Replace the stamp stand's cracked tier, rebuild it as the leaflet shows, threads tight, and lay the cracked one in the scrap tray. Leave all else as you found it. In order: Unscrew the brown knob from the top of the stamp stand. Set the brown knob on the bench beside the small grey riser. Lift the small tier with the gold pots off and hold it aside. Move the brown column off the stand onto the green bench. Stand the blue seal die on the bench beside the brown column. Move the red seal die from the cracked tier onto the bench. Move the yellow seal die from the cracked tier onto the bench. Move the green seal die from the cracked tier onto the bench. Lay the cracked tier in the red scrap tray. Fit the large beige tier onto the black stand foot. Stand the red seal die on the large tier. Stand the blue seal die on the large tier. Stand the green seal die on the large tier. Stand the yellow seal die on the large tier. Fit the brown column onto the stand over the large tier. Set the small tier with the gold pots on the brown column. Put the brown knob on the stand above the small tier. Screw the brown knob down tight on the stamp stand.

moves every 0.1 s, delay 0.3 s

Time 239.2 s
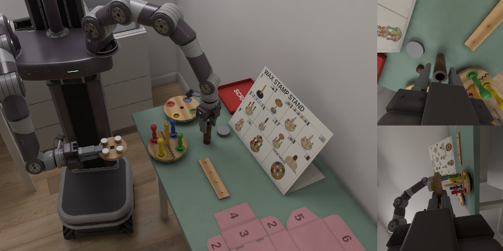C545 R423778496597500525500600502011e354715509 L519798543501600500431500428046e481684560

L492473501500500500494
L482474502
L468480503
L454490504
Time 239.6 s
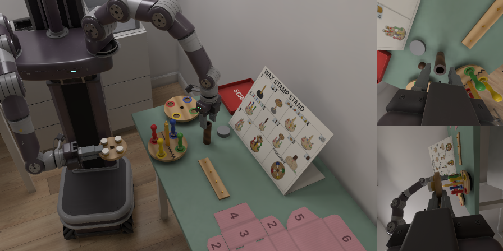C545 R423778496597500525500600502011e353715509 L519790543501600500431500428043e479679561

L446497504
L445501505
L451502505
L464502503499500501500
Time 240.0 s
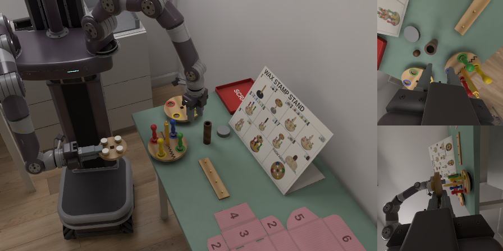C545 R423778496597499525500600502011e353715509 L503784544501600500431501428040e472667561

L478502502
L490502502
hold
hold
